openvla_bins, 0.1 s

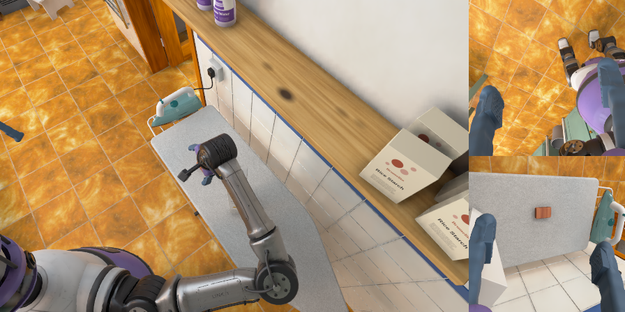R -106 26 825, -33 18 93, -36 -93 5, 100. L -682 -64 778, 2 46 89, 99 12 -9, 100. Camera 2010, -2 -46 -89

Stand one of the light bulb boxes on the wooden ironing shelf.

134 134 121 130 129 154 255 128 128 128 128 128 128 255
